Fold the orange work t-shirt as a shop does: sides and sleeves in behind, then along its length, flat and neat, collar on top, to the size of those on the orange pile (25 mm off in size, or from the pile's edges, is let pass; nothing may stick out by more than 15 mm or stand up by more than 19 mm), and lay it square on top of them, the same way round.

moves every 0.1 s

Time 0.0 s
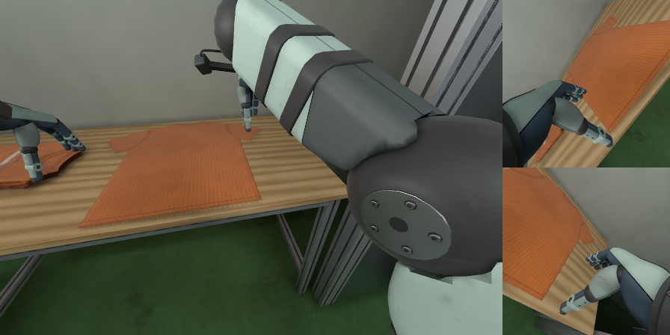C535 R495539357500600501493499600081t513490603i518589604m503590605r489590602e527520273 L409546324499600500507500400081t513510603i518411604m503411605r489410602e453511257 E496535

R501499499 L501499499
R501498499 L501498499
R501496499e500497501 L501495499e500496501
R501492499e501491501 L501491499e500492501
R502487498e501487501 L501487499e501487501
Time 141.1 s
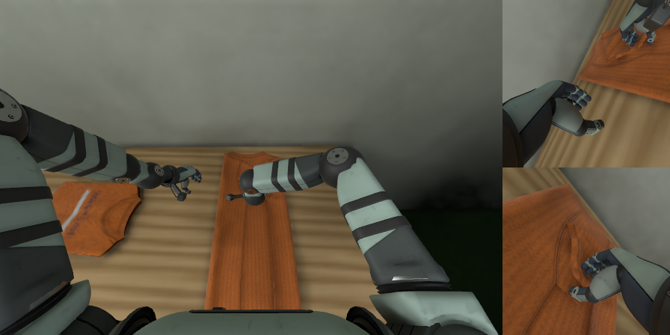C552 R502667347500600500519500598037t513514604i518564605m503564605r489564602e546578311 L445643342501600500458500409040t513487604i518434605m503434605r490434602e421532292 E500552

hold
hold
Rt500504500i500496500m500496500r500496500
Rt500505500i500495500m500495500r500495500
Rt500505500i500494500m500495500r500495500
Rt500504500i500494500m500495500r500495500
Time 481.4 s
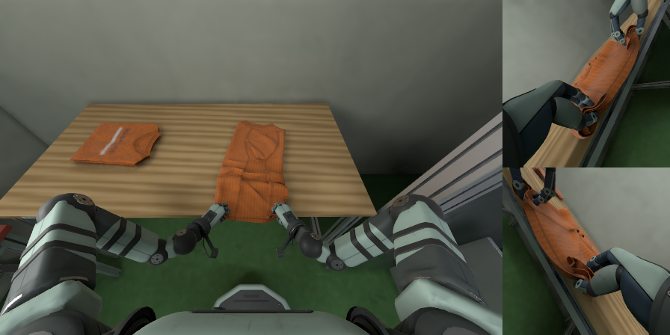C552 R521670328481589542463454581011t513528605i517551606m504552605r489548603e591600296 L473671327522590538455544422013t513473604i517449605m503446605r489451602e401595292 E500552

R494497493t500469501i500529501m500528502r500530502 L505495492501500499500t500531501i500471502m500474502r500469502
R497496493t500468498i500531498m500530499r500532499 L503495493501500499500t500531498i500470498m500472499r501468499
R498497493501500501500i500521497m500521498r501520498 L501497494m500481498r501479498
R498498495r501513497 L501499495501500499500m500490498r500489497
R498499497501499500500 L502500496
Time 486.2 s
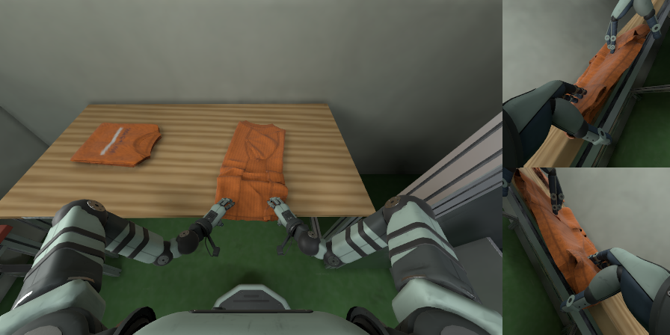C552 R521675332478587545461450578081t513491604i518587605m503588605r489588602e589602297 L473676331526586543456550425081t513508603i518413605m504412605r489412602e403601292 E500552

R500500503e503499499 L500500503m500501500
R501500503m501499500 L500500503
R500501503 L500500503m500501501
R500501503 L500501503
R500500503m500499500 L500501502i499499499
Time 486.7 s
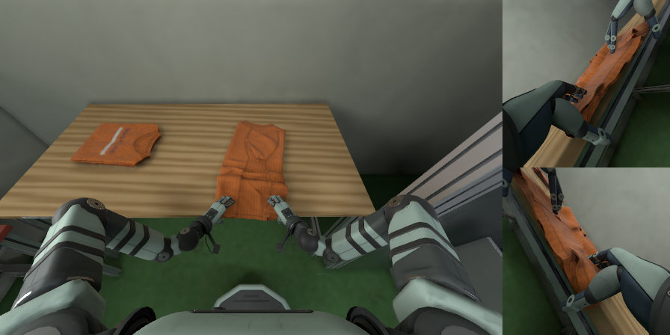C552 R521675334478587544461450578081t513491604i518587605m504588605r489588602e589602297 L473676333526586543456550425081t513508603i518413605m504412605r489412602e403601292 E500552

L500500501m499501500
hold
Rm499499500 Li500498499
Li500497499
hold
L500501498m500501500
L500501497i500498499
L500500496
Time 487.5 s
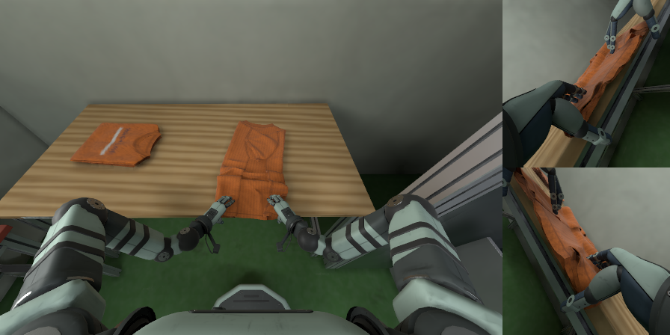C552 R521675335478587544461451578081t513491604i518587605m503588605r489588602e589601297 L473676333526586543456550425081t513508603i517412605m503412605r489412602e404601292 E500552

Ri499499500 L500500495
Rm500499501
hold
Li501498499m501502501
hold
Lm501503501
L501500498m500503500
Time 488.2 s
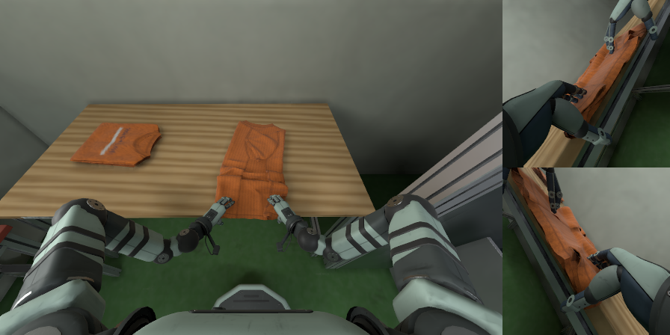C552 R521675335478587544461451578081t513491604i517587605m503588605r489588602e589601297 L473676332526586543456550425081t513508603i518413605m504412606r489412602e403601292 E500552

R499499499t500507501i501494501m500496500r500497500 L502499499t500493501i500502500r500504500
R497497500t500510501i501491501m500493500r500494500 L503496501t500489501i500506500m500506500r500507500
R495496500t500512501i500488501m500490500r500491500 L504494502t500487501i500509500m500509500r500510500
R495496499t500511500i500488500m500489500r500490500 L505494502t500488500i500509499m500511500r500510500
R495495499t500499500i500488500m500489500r500489500 L506494501t500489500i500509500m500511500r500511500
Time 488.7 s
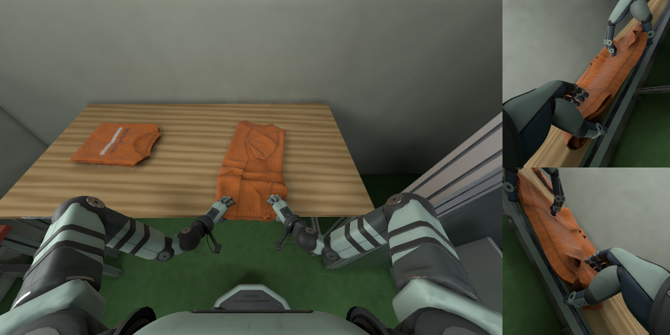C552 R519674335478587544461451578065t513501605i517577605m503579605r489578602e589601297 L474674332525587543456550425061t513495605i518423605m503421605r489423602e404600293 E500552

R494495499i500488500m500488500r500489500 L506495501t500498500i500509500m500511500r500511500
R496496499i500489500m500488500r500489500 L504496501i500510500m500511500r500511500
R499497498i500490500m500489500r500489500 L501496500i500511500m500511500
R501497497t500517500i500493499m500497499r500496500 L499496498t500491500i500503500m500501500r500502500
R501497496t501535496i500486497m500494498r500498500 L499497497t499489500i500501500m500499500r500501500
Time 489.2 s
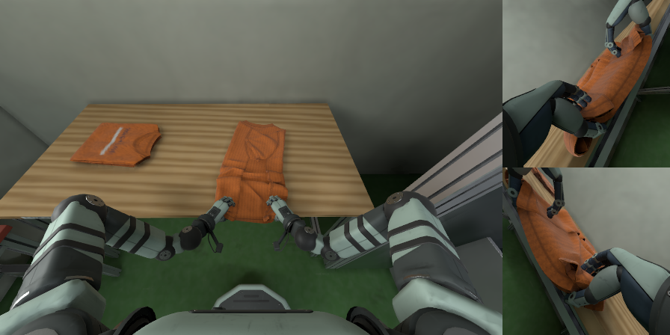C552 R518671334478587544461451578045t514505605i517561605m503564605r490562602e588600298 L476672332525587543456550425045t514493605i518436605m503435606r489436602e404599293 E500552

R501497497t502538493i500484496m500493498r500498500 L499497496t499489499i500501499m500500499r500502500
R501496499t501529494m500492499r500495500 L498496497t499491499r500503500
R501496501t499521495i500490498m500493500r500492500 L498497499t499492499i500503500m500503500r500504500
R501496503t498513497i500495500m500495500r500490500 L499497499i500503500m500503500r500504500
R502496503t497507499i500499501m500497501r500491500 L499497498t499494499i500503500m500503500
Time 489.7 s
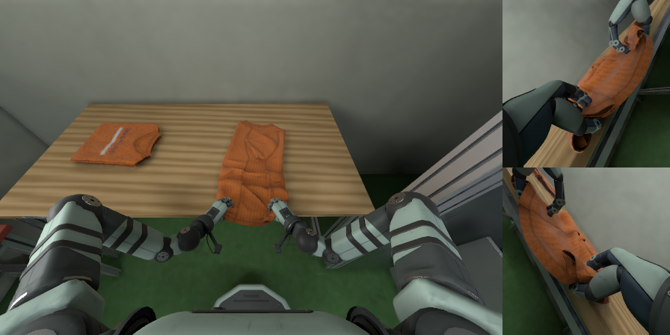C552 R518671332478587543461452578019t517519604i518548603m503553604r489554603e589600298 L475671331525587543456550425034t514485604i518439605m503437605r489441602e403598293 E500552

Rt496504499i500501501r500493499 Lt499494500i500503500m500503500r500503500
R501497502t496505499i500500501m500498501 Lt499494500i500503500m500503500
Rt496507499r500497500 Lr500502500
Ri500498500r500498500 Lt499493499i500503500m500503500r500503500
R500500499500500500500t497507499m500498500r500498500 Lt498499500i500498501m500500501r500496500
Rt497508499r500498500 Lt498499500
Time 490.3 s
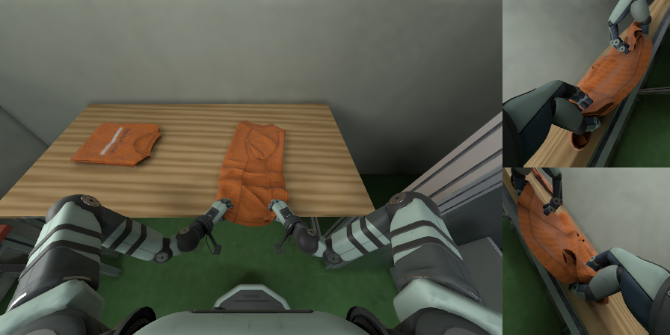C552 R519670332478587543461451578018t516518604i518547604m503551605r489547602e589599297 L475670331525587543456550425027t514482605i518443605m503442605r489444602e403598293 E500552

Ri500499500r500498500 Lm500499500
R501499501i500498500m500498500r500498500 Lt498497500i500499500
Rt498508499r500498500 L500500499
Rt498507499m500498500r500497500
Rt497506499 L500500500t498496499
hold
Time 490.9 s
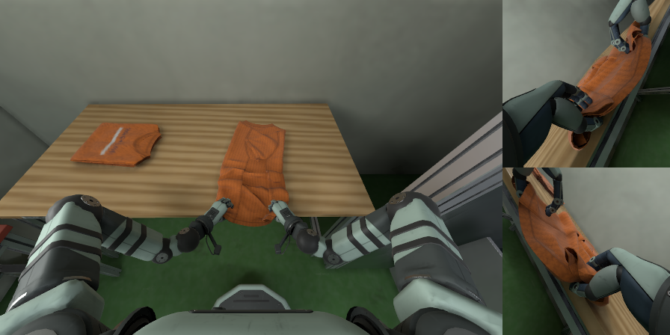C552 R519670331478587543461452578016t515519605i518546605m503549605r489543602e590599297 L475670331525587543456550425029t513482605i518440606m503441605r489440602e403598293 E500552

Rt497505499i500499500r500498499
Lt498496499
hold
Rt497505500m500499500 Lt497496499
Ri500500501 Lt497497499i500499500m500498500r500499500
R501499501t497503499i500504501m500502500r500503500 L500498500t497501500i500496500m500495500r500496500
R501497500t497499499i500512501m500510500r500511501 L500497499
R502495499t497496499i500517500m500514500r500520500 L499495499t498502500
R502494498i500514500m500513500 L499495498
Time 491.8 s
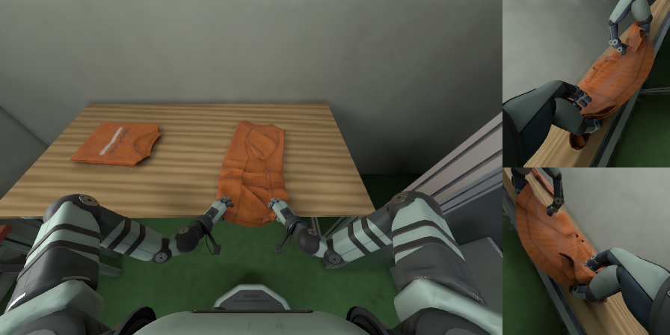C552 R519668331478587543461452578031t513516605i518559606m503559605r489558603e590599297 L475669330525587543456550425036t511485605i518436606m503436605r489436602e402597292 E500552

R502494497t499497500m500507500r501511499 L499495497
R502494496 L499495497t500501500
R501493495t500499500 L499495497t501501500
R501494496t500501500 L499495497t502501500
R502494496t500501500 L499494498
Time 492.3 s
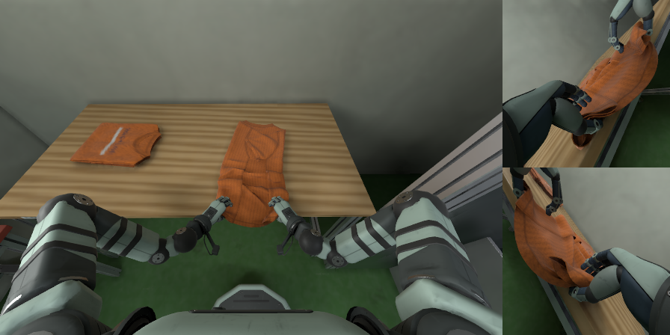C552 R520666330478587543461451578038t513514604i518564606m503564605r490565602e592597296 L474667329525587543456550425037t512485604i518436606m503436605r489436602e401595292 E500552

R502494496 L499494498
R501494496 L499495497
R501494496 L499495498
R501496497
hold
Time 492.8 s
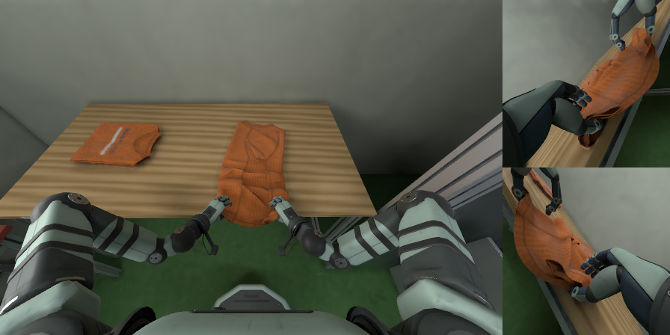C552 R521663328478587544461451578037t513514605i518564606m503564605r490565602e593596296 L473664329525587543456550425037t513486604i518436606m503436605r489436602e399594291 E500552

hold
hold
L500499498
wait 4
R500500498502500501500 L500500499502500499500
R501500497504500502500 L500500498504500498500
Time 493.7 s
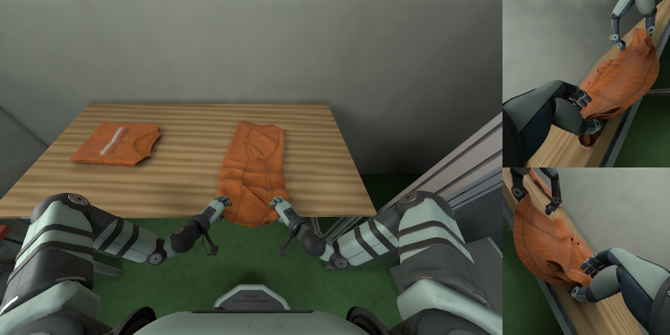C552 R521663328478587544461450578037t513514605i518564606m503564605r490565602e593597296 L473664329526586544456551426037t513486604i518436606m503436605r489436602e399594291 E500552

R501499497505500503500e502513493 L500499497504500497500
R501499497505500503500 L499499497505500497500
R501500496505499502500e503514490 L499500497505500497500
R500501496505499502500e503514490 L500500497505500497500
R500500497505500503500e502513491 L499500497505500498500
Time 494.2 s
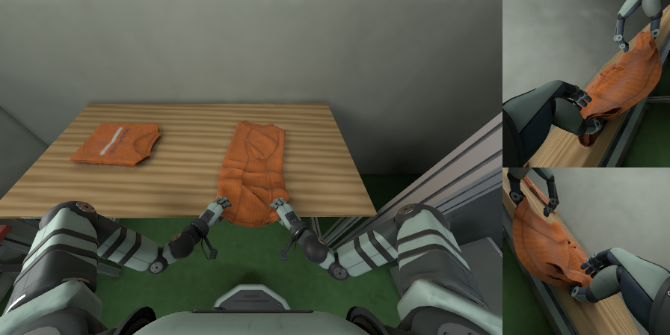C552 R521663327474582551463443573037t513514605i518564606m503564605r490565602e595604291 L473664328530581550459558430037t513486604i518436606m503436605r489436602e400600289 E500552

R500500497506500502500 L499500497505500498500e498512492
R501500497506500502500e502512491 L499500497504500497500
R500499497505500503500 L499500497504499497500e498512491
R501500496505500503500e503510491 L500500497505500497500
R500500496505500502500e502511490 L499500497505500497500e498512491
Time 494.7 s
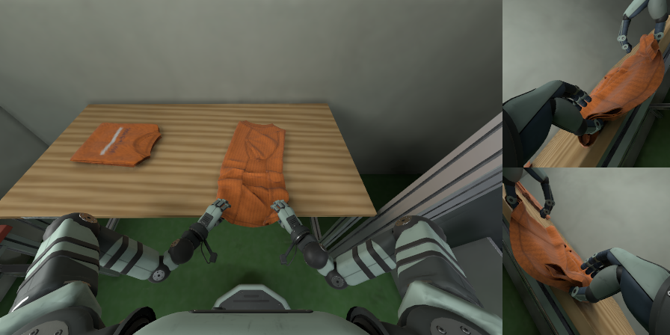C552 R521663326470574559466433566037t513514605i518564606m503564605r490565602e595611286 L473664327534574558462567436037t513486604i518436606m503436605r489436602e399606285 E500552

R501500497505500502500e502510491 L500500497505500497500
R501500497505499503500 L499500497505500498500e499511491
R501501497505499503500e501509491 L500500497505500498500
R500500497505500502500 L499500497504500497500e500510491
R501501497505500502500e500509491 L500500497504500497500
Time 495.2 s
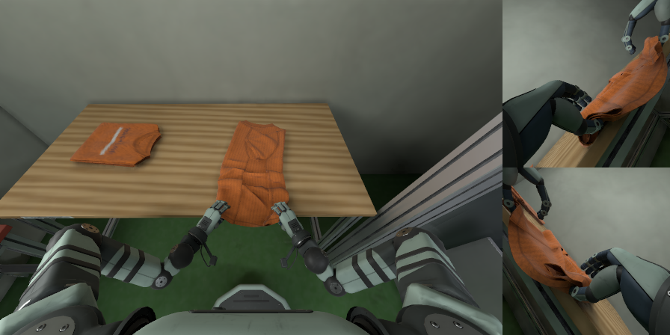C552 R521663325466567566469426560037t513514605i518564606m503564605r490565602e596616282 L473664326538567564466574442037t513486604i518436606m503436605r489436602e399612280 E500552

R500500496505500503500 L499501497505500497500e500510491
R501501496505500502500e499509491 L500500497505500497500
R500501497505500502500e499508491 L499500497505500497500e500510491
R501500498505500503500 L500500497505500497500
R500500497504500503500e500508492 L499501497504500498500
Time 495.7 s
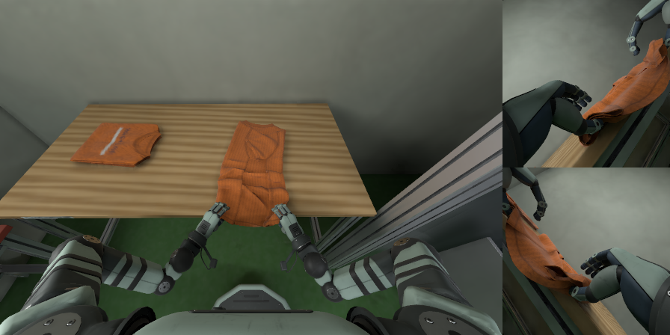C552 R521663324463559572473419553037t513514605i518564606m503564605r490565602e595621277 L473665325541559569470581449037t513486604i518436606m503436605r489436602e399617276 E500552

R500500498503500501500 Le500505495
hold
R500499499
hold
hold
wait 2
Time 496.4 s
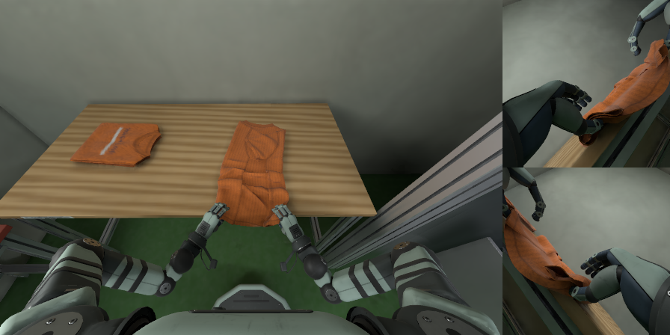C552 R521663324463557573473418551037t513514605i518564606m503564605r490565602e595622276 L473665325542558570470582451037t513486604i518436606m503436605r489436602e399618275 E500552

R500499496t500498500i500502500m500502500r500501500 L499499495t500502500i500498500m500498500r500498500
R501498492t500495500i500505500m500505500r500505500e504501493 L499498492t500505500i500494500m500495500r500494500e497502493
R501498487t500492500i500508500m500508500r500508500e506502489 L499498489t500508500i500491500m500492500r500491500e495503490
R501498485t500490500i500510500m500510500r500510500e505503489 L498497487t500510500i500490500m500490500r500490500e495503490
R501498485t500489500i500511500m500511500r500511500e505503490 L497498486t500511500i500489500m500489500r500490500e495503490
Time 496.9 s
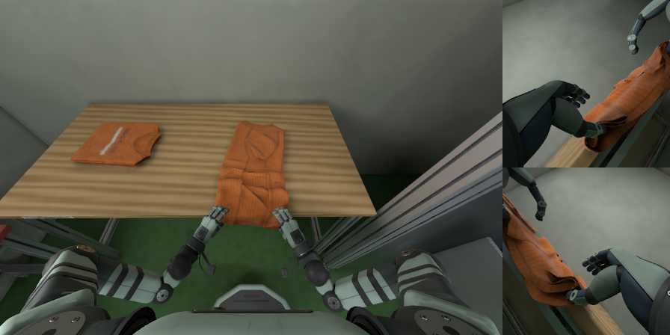C552 R522663319463557573473418551056t512505605i518574606m503574606r490574602e597623272 L472664320541558570470582450057t512495605i518426606m503426605r489425602e397619271 E500552

R502499487t500488500i500511500m500511500r500511500e505502490 L498498487t500512500i500489500m500489500r500489500e496503490
R502499489t500489500i500510500m500510500r500510500e504502491 L498499490t500511500i500490500m500490500r500491500e497502491
R501499492e503502492 L499499492r500493500e497502492
R500501495e503502493 L499500495500499500500e498503493
R501502498e502502493 L499501498e499503494
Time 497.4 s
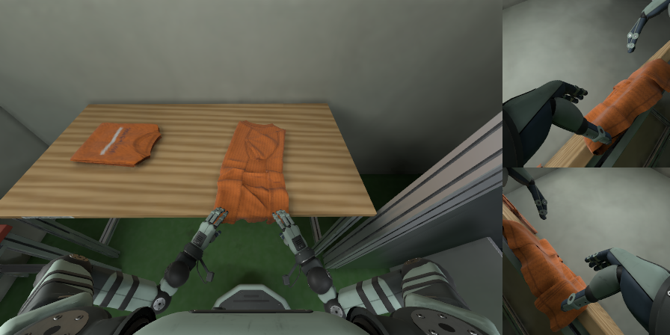C552 R523663315463557573473418551080t512493604i518586605m503585606r490586602e599624267 L471664316541558570471581450080t512507604i518416606m503414605r489413602e395620266 E500552

R501504499499501500500m500501500e500502494 L499504499500499500500e501504494
R501507500e499504494 L499507499500499500500e502505494
R500509500499501500500e497506494 L500509500499499500500e503506494
R500511500e497506494 L500511499499499500500e503507494
R501511501499501499500e496506494 L499511499500499501500e504507494
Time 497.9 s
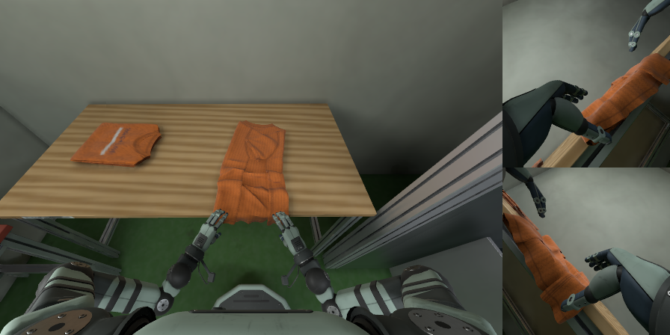C552 R523668315464558573474419552081t512493604i518586605m503586606r490586602e599627264 L471669316540559571471581449080t512507604i518416606m503414605r489413602e396623263 E500552

R501512501499502499500e496507494 L499511500499498501500e504507494
R500511502e495507494 L499511500e504507494
R500510502499501500500e496506494 L499510500e503506494
R501507502499501500500e497504495 L499508500500499500500e503505494
R501506502e498503496 L499506500e502504495
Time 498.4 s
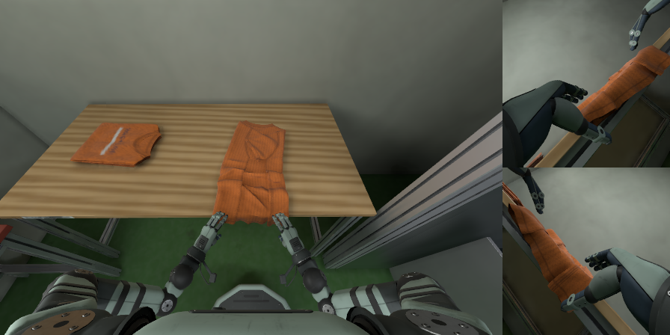C552 R523673317466560573475420554081t512493604i518586605m503586606r490586602e597630260 L470675316538560571472580447080t512507604i518416606m503414605r489413602e398627260 E500552

R501504504500501500500e498503496 L500504501499499501500e502503498
R500503505e499502497 L501503503
R500502506 L501503506500500500500
R500502508 L500502508
R499501509 L501502508
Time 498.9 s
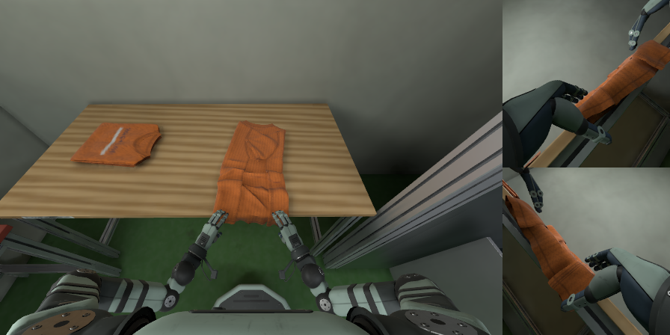C552 R523675320467560573476420555081t512493604i518586605m503586606r490586602e596631260 L470676319537560571472580447080t512507604i518416606m503414605r489413602e399628260 E500552

R499501508 L501501508
R500500506 L501500507
R500500505 L501499505
hold
hold
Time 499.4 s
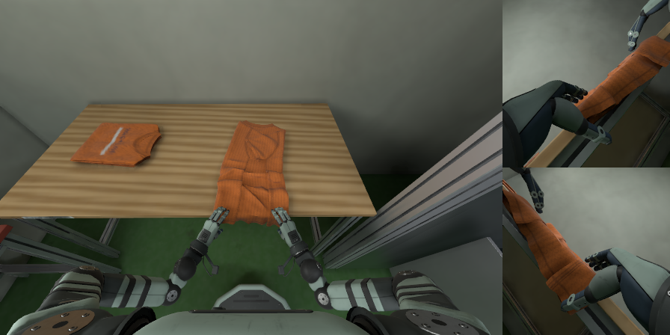C552 R523675324467560573476420555081t512493604i518586605m503586606r490586602e595631262 L470677323537560571472580447080t512507604i518416606m503414605r489413602e400628262 E500552

L500500499
hold
Rt500499500i500502500m500501500r500502500 Lt500501500i500497499m500498500r500499500
R500502500t500497499i500504499m500504500r500504500 Lt500503499i500495498m500496500r500497500
R500504499 L501500499
R500505499 L502500499
R500506499 L502500499
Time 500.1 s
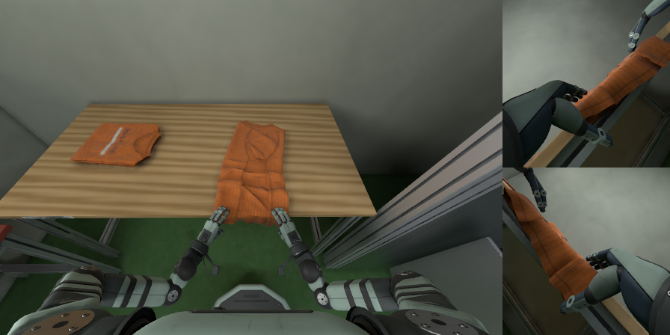C552 R523677324467560573475420555081t512490603i518589604m503590606r490590602e594631261 L471677323537560571472580447081t512510603i518414605m503411605r489410602e400628262 E500552

R500506499 L502500499
R500505499 L502500499
R500502501
R500500503 L501500499
R500500505 L502501500
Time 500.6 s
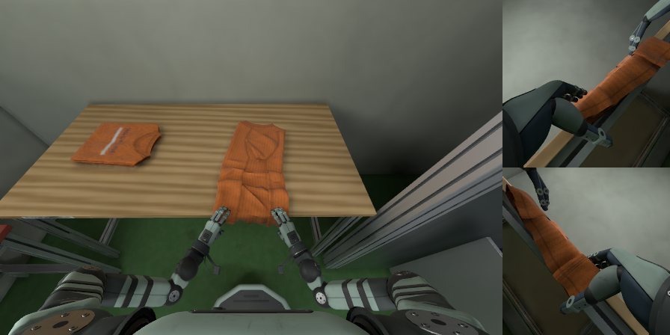C552 R523679325467560573476420554081t512490603i518590604m503591605r490590602e593632262 L472677323537560571472580447081t512510603i518414605m503411605r489410602e401628262 E500552

R500500505i499499500m500499499 L502501500
R500500505 L502500499
R500500505 L502500499
R500500505m501499500 L502500499
R501500505m501499501 L502500499
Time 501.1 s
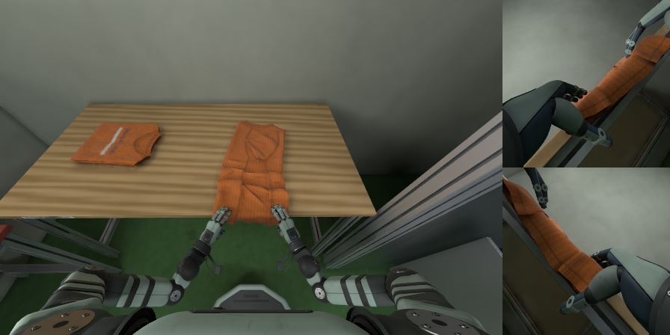C552 R523679328467560573476420554081t512490603i517590604m504590604r490590602e592632263 L473678323537560571472580447081t512510603i518414605m503411605r489410602e402629262 E500552

R501500505 L502500499
R500500504m500498501 L502500499
Ri500499500
R500500500
Ri500499500
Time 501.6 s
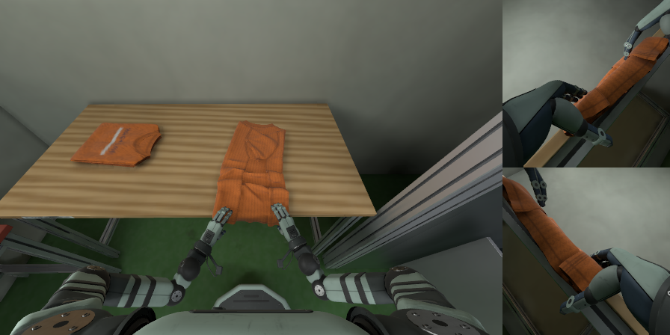C552 R523679329467560573476420554081t512490603i517589604m504590605r490590602e592632264 L473678323537560571472580447081t512510603i518414605m503411605r489410602e402629262 E500552

Ri500497501
Ri500496501
Ri500494502m499499501
Ri500493502
Ri500492502
Ri500492502
Ri500491502
R500501499i500490502
Ri499489502m500499499
Ri499489502
hold
Rm500501500
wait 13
R499500500501500500500 L501500504502500499500
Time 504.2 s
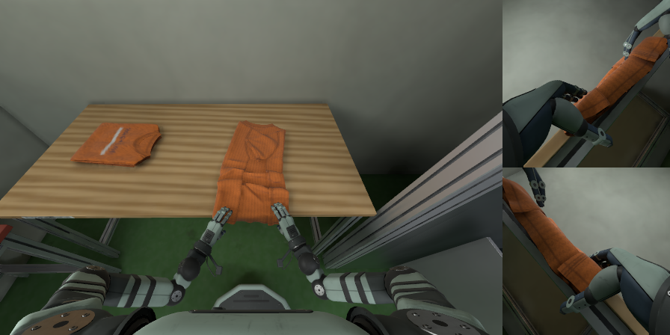C552 R523679330466559573476419554081t512490603i517585605m503590605r490590602e592632264 L473678323537560571472580447081t512510603i518414605m503411605r489410602e402629262 E500552

R498498501502500500500 L501500509503500499500
R497497501502500501500 L501500510503500499500
R497497501503500501500 L501500510503500498500
R497498503i501494501 L501499509
R497499505501500500500 L501499508501500499500
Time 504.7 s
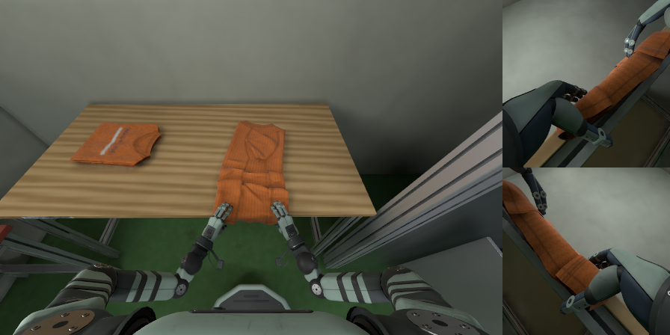C552 R522677331466555576477417550081t512490603i517578606m503590605r490590602e590633264 L474678328538556574474583451081t512510603i518414605m503411605r489410602e405631264 E500552

R498499507501500501500 L501499508
R498499507i500497501 L501499508501500500500
R498499507501500500500 L500499508502500500500
R498499507501500500500 L500499508
R498499506501500500500i500499500e496503500 L501499508501500499500
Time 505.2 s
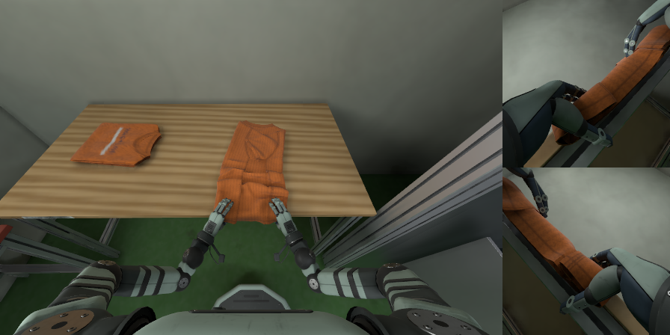C552 R520677335465554577478416549081t512490603i518577607m503590605r490590602e588633266 L474678333539554575474584453081t512510603i518414605m503411605r489410602e407631266 E500552

R498500506501500500500 L501499507
R498500503i500501500 L501499504
Ri500501500 L500500501
Ri500502500
hold
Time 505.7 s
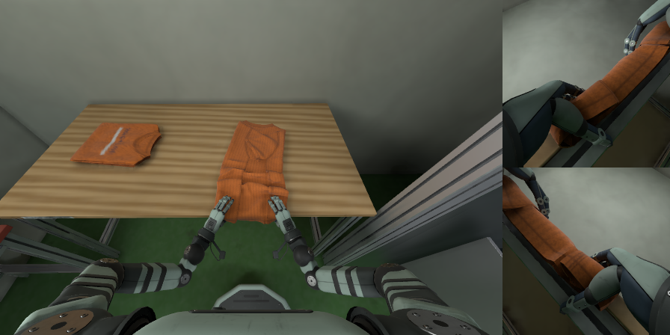C552 R520677336465553577478415548081t513490603i518579607m503590605r490590602e587634266 L474678335539553575475585453081t512510603i518414605m503411605r489410602e408631267 E500552

Ri500505499
Ri500508498
Ri500509498
R500499500 L500499499
hold
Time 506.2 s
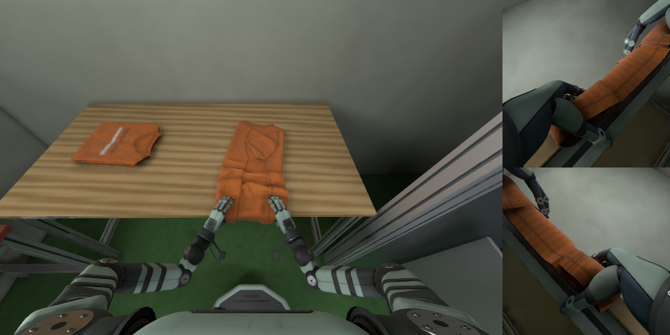C552 R520677337465553577478415548081t513490603i518588605m503590605r490590602e587634266 L474678335539553575475585453081t512510603i518414605m503411605r489410602e408631266 E500552

R500499499
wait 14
R500496499 L500496499
R500492498 L500493498
R500491495 L500492495e494498497
R500493492 L500492492
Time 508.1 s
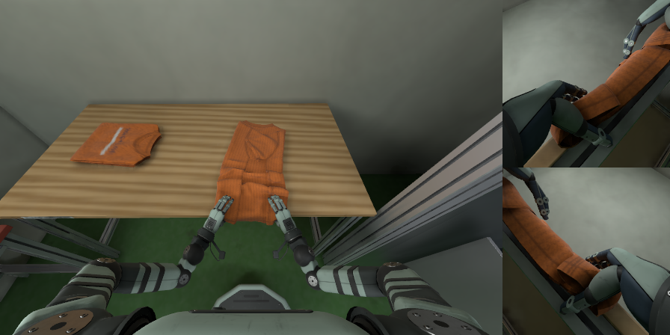C552 R520674335465553577478415548081t512490603i518588605m503590605r490590602e589633266 L474675334539553575475585453081t512510603i518414605m503411605r489410602e406630266 E500552

R501494492 L500493492
R500494493 L500494493
R500495494 L500495494
R500495494 L500495494
R500494494 L500494494
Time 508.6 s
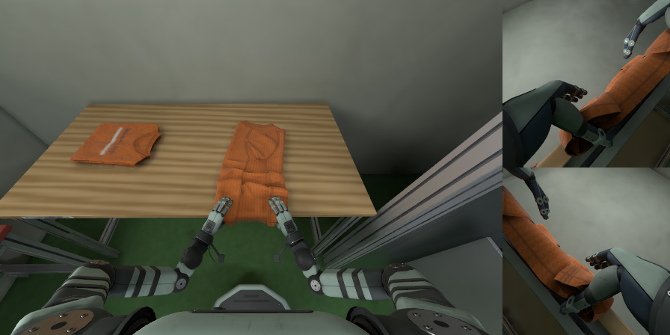C552 R520671332465553577478415548081t512490603i518588605m503590605r490590602e591632265 L474672331539553575475585453081t512510603i518414605m503411605r489410602e404629265 E500552

R500493495 L500493495
R500493496 L500493496
R500493496 L500493496
R500493497 L500493497
R500493497 L500492498
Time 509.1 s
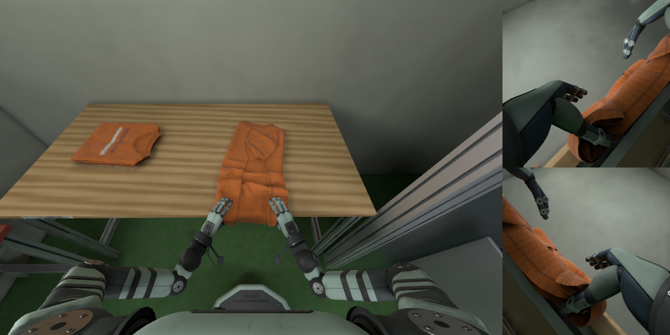C552 R520668330465553577478415548081t512490603i518588605m503590605r490590602e593630265 L474669329539553575475585453081t512510603i518414605m503411605r489410602e402627265 E500552

R500492498 L500492498
R500492498 L500493498
L500495498
R500498499 L500498499
hold
